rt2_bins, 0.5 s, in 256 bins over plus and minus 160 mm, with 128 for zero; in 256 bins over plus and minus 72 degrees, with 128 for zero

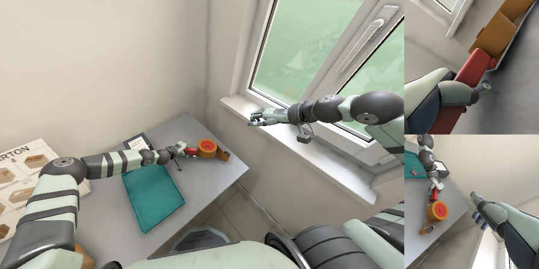R 436 -276 300, 12 11 -99, 75 64 17, 0, tips 54 80 67, 19 68 88, 4 70 93, -12 66 89. L 561 28 20, 24 -12 -96, -75 61 -27, 0, tips 44 -38 94, 16 -42 102, 5 -30 83, -7 -26 79. Base. Head -8 50. Camera 131 -12 673, 64 -9 -76, -14 -99 0

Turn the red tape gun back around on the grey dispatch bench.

0 128 128 128 128 128 128 255 128 128 128 128 128 128 128 128 128 128 128 128 128 128 128 128 128 128 14 110 155 128 130 109 129 128 106 134 127 103 135 128 128 128 128 128
